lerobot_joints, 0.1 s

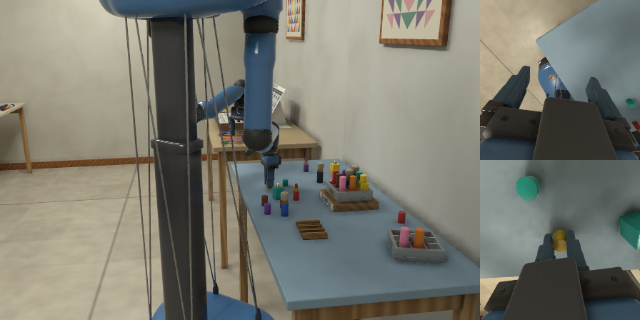R joints -21 -19 108 0 -89 65, 295 -131 29, 0 1 -100, -70 -72 0, 23. L joints -10 15 95 0 -110 10, 514 139 161, 0 0 -100, 0 -100 0, 94. Torso joints 786. Base. Camera -1246 -973 625, 81 52 -27, 54 -84 -1
{"right_j1.pos": -21.2, "right_j2.pos": -19.5, "right_j3.pos": 108.2, "right_j4.pos": 0.4, "right_j5.pos": -88.7, "right_j6.pos": 65.4, "right_grip.pos": 24, "left_j1.pos": -10.0, "left_j2.pos": 15.0, "left_j3.pos": 95.3, "left_j4.pos": 0.0, "left_j5.pos": -110.3, "left_j6.pos": 10.1, "left_grip.pos": 100, "t1.pos": 786.1, "forward.pos": 0.0, "left.pos": 0.0, "turn_left.pos": 0.0}

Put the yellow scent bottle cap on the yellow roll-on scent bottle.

{"right_j1.pos": -20.2, "right_j2.pos": -19.2, "right_j3.pos": 113.9, "right_j4.pos": 0.4, "right_j5.pos": -94.7, "right_j6.pos": 61.9, "right_grip.pos": 15, "left_j1.pos": -10.0, "left_j2.pos": 15.0, "left_j3.pos": 95.3, "left_j4.pos": 0.0, "left_j5.pos": -110.3, "left_j6.pos": 10.1, "left_grip.pos": 100, "t1.pos": 786.2, "forward.pos": 0.1, "left.pos": 0.1, "turn_left.pos": 0.0}
